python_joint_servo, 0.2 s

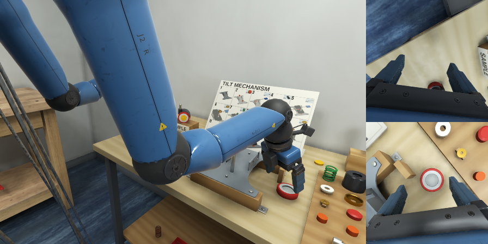R joints 18 9 91 -5 -79 -168, 546 -383 54, 32 -19 -93, -49 -87 0, 93. L joints 10 17 92 0 -102 -137, 551 301 97, 12 2 -99, 79 -60 8, 94. Torso joints 727. Base. Camera -44 -455 407, 74 58 -34, 62 -78 2
right.servo_j([0.309, 0.162, 1.595, -0.081, -1.384, -2.936])
right.gripper.move(0.093)
left.servo_j([0.181, 0.291, 1.600, 0.004, -1.772, -2.398])
left.gripper.move(0.094)
torso.move(0.727)
base.move(0.000, 0.000, 0.000)

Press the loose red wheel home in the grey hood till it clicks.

right.servo_j([0.315, 0.177, 1.544, -0.076, -1.343, -2.928])
left.servo_j([0.180, 0.292, 1.598, 0.003, -1.772, -2.397])
